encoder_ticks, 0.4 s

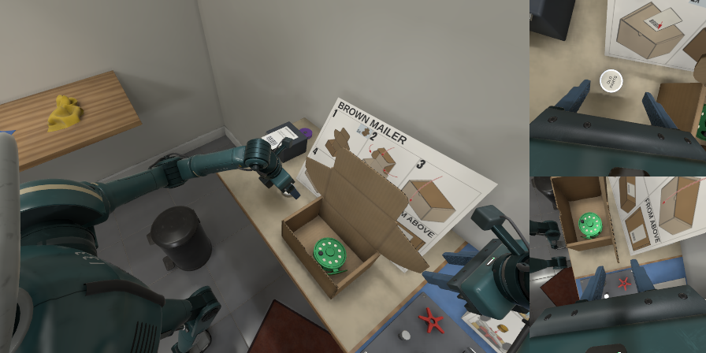R joints 83 31 -43 57 -99 106 -68, 605 -242 1050, 12 42 -90, 99 1 14, 45. L joints 54 28 -45 97 -140 98 45, 567 164 890, 43 -1 -90, 2 -100 2, 93. Torso joints 336. Base. Camera 279 -202 1502, 32 55 -77, 83 -55 -5
2991,2403,1557,2702,918,3254,1271,45,2659,2367,1537,3152,456,3159,2555,93,336,0,0,2048

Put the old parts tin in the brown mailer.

2991,2403,1557,2702,918,3254,1271,45,2664,2371,1510,3121,442,3143,2601,93,336,0,0,2048
